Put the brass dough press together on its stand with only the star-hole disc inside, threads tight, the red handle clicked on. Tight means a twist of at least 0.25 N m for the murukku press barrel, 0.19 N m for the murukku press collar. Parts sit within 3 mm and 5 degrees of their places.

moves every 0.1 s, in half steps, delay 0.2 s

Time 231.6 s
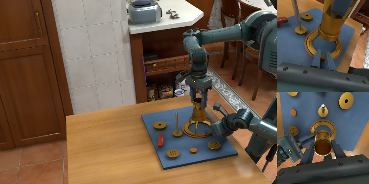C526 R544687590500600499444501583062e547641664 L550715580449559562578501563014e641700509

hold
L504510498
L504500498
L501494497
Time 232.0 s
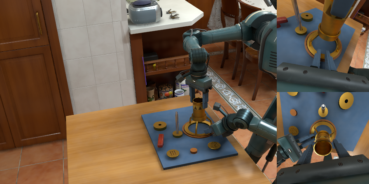C526 R544687590500600499444501583064e547641664 L550715580450560562578501563014e641700509

hold
L500496500
hold
hold
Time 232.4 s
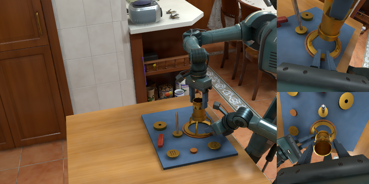C526 R544687590500600499444501583064e547641664 L550714579450561562578500563014e640700509

R500486500 L504488494
R498462501497500503500 L513468484
R498450512490494508500 L515446474
R501458528482486514500 L512430471499504498500
R502470540477482516500 L486426478499506498500
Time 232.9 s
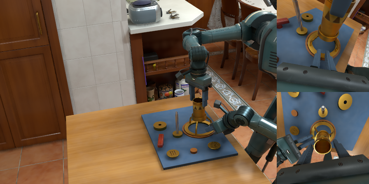C526 R543682590499600497443501582064e547638666 L552710577450561562578500563014e641697506

R503476544475480517526 L453432492499510498526
R503478542475478517500 L426442505500512500500
R503478542475480517500 L416450512500512500500
R505478543475480517500 L414454512500510500500
